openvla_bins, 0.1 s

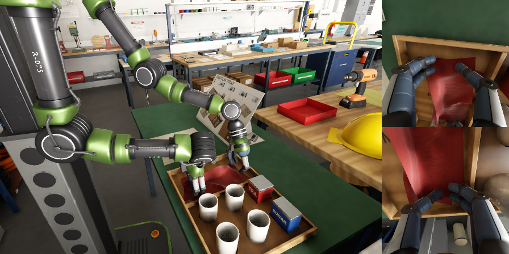R 15 224 735, 5 88 48, 39 42 -82, 12, tips 0 -15 146, 12 14 147, -12 14 147. L 191 158 838, 6 80 59, 39 53 -75, 39, tips 0 29 146, 12 -27 147, -12 -27 147. Base. Camera 579, -4 -88 -47

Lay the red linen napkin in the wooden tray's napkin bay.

128 128 128 128 128 128 24 128 128 128 128 128 128 128 128 128 128 128 128 128 128 128 79 128 128 128 128 128 128 128 128 128 128 128 128
